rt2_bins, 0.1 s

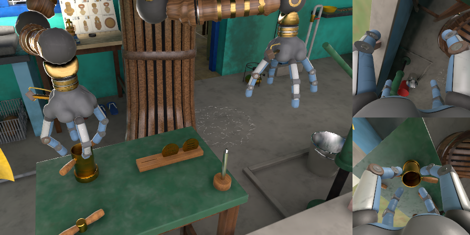R 636 -219 121, 0 0 -100, -53 84 0, 74, tips 0 -46 179, 46 0 179, 0 47 179, -47 0 179. L 446 418 184, 13 6 -99, 1 -100 -6, 195, tips 0 110 179, 110 0 179, 0 -110 179, -110 0 179. Base. Camera 1266 27 609, -84 4 -54, 4 100 1

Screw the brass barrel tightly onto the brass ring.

0 128 128 128 128 128 169 159 128 128 128 128 128 128 128 128 128 128 128 128 128 128 128 128 128 128 0 128 128 128 128 128 128 128 128 128 128 128 128 128 128 128
